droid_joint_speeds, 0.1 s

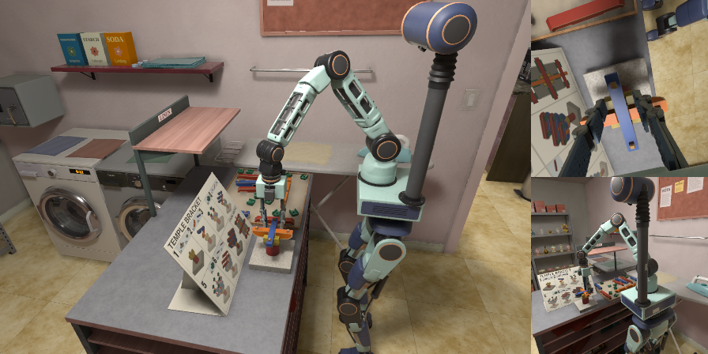R joints -13 32 33 107 -22 48 -36, 392 297 141, -2 1 -100, -100 -5 2, 46. Torso joints 430. Base. Camera 182 1160 844, 22 -84 -50, -97 -24 -3

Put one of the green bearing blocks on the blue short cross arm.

[0.05, -0.12, 0.04, -0.04, 0.10, 0.14, 0.00, 0.67, 0.000, 0.000, 0.000, 0.00]
